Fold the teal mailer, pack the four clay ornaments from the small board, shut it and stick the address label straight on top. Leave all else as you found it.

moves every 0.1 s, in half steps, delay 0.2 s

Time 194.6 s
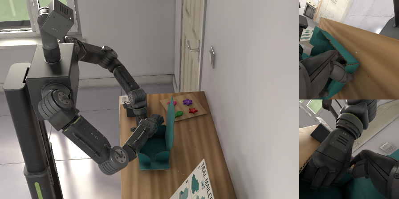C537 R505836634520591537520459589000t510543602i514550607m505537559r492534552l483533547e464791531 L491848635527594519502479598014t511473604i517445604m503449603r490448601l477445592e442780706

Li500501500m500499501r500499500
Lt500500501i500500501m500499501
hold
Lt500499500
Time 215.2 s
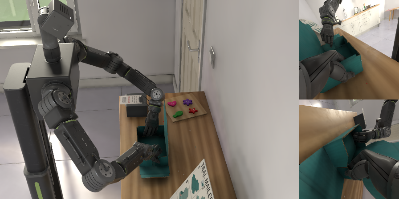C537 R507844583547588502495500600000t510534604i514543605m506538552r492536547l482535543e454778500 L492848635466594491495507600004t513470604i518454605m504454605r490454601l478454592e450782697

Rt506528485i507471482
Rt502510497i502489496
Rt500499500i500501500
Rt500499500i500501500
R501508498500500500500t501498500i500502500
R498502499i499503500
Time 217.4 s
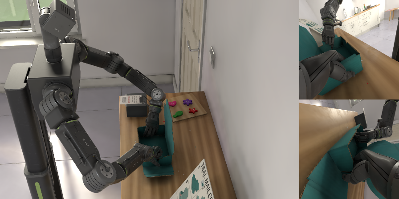C537 R506844582547588502495500600016t512520604i513559605m505536563r492534556l482533550e453777498 L492848634466594491495507600003t513469604i517453605m504453605r490454601l477456591e450782697

R463446496498508538500
R466456497500508542500
R468462497500506544500
R470466496501506541500
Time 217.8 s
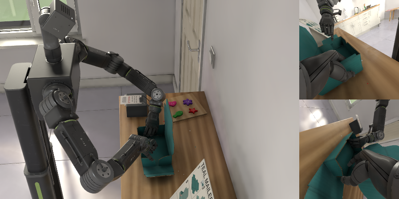C537 R498833581533595500498500600021t512516604i513562605m506536563r492534556l482533550e454771495 L492848634466594491495507600003t514469604i518453605m504454605r490454601l477456591e450782697

R479476498500504529500
hold
hold
hold
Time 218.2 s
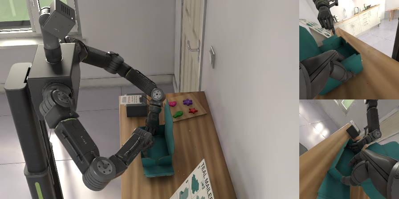C537 R493828581512599500502500600021t512516604i513562605m506536563r492534556l482533550e455768494 L492848634466594491495507600003t514469604i518453605m504454605r490454601l477456591e450782697

R514528498500496500500e512504513
R530554497500490500500
R532570497500490500500
R522566498 Lt503465479r500501500l500502500
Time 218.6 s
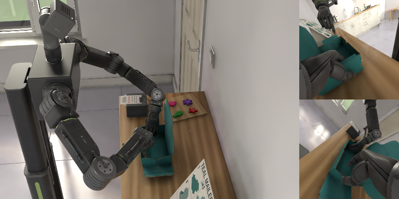C537 R494830581511599500500500600021t512516604i513562605m506536563r492534556l482533550e457769496 L492848634466594491495507600003t514469604i518453605m504454605r490454601l477456591e450782697

R508544500500498500500
R500522500
hold
hold
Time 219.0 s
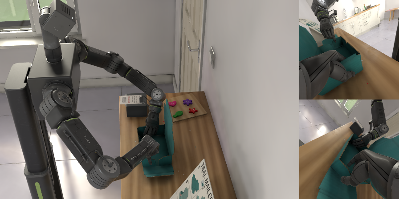C537 R498840580510599500496500600021t512516604i513562605m506536563r492534556l482533550e458773499 L492848634466594491495507600003t513469604i518453605m504454605r490454601l478456592e450782697

hold
Rt500503500i500497500
Rt500505500i500495500
Rt500505500i500495500
Rt500504500i500495500
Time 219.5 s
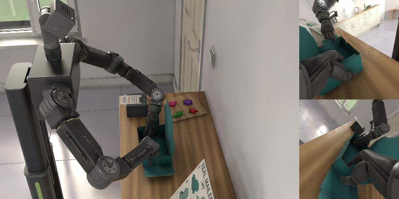C537 R498841580510599500497500600017t513518604i513560605m506536563r492534556l482533550e458773499 L492848634466594491495507600003t513469604i518453605m504454605r490454601l478456592e450782697

Rt500504500i500495500
Rt500504500i500495500
Rt500504500i500494500
Rt500504500i500494500
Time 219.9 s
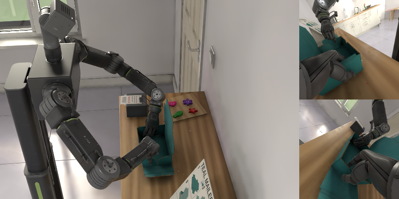C537 R498841580510599500497500600010t513523604i513554606m506536563r492534556l482533550e458773499 L492848634466594491495507600003t513469604i518453605m504454605r490454601l478456592e450782697

Rt500504500i501494500
Rt500504500i501494500
Rt500504500i501494500
Rt500504500i501494499 Lm500505498l500503499
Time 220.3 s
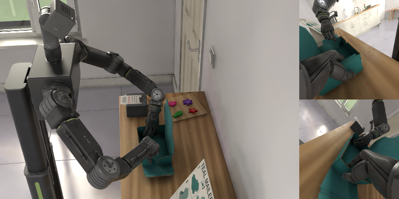C537 R498841580510599500497500600002t513528604i514548606m506536563r492534556l482533550e458773499 L492848634466594491495507600003t513469604i518453605m504454605r490454601l478456592e450782697

Rt500504500i500496499
Ri500498499
Rt501514495i502485494m500500499r500500499l500500499
Rt503527486i506472484m500500497r500500497l500500498
Rt505535478i508464474l501500498
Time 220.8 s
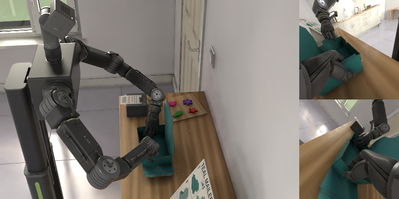C537 R498841580510599500497500600000t513531605i514544606m506536563r492534556l482533550e458773499 L492848634466594491495507600003t513469604i518453605m504453605r490454601l478456592e450782697

Ri506464473m500500497l501500498
Ri508464473m500500497r500500498l501501498
Rr500500498l500500498
Rm500500497r500500498l500500498
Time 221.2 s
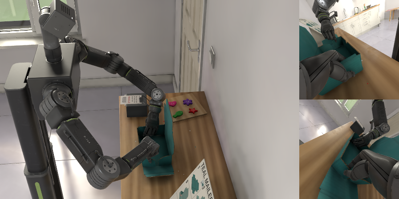C537 R498841580510599500497500600000t513534604i514543605m506536559r492534553l483533547e458773499 L492848634466594491495507600003t513469604i518453605m504453605r490454601l478456592e450782697

hold
Rm500500497r500500498l500500498
R500500506500494500500
R503502510500488500500
R505510509500486500500m500501498r500501498l500501499
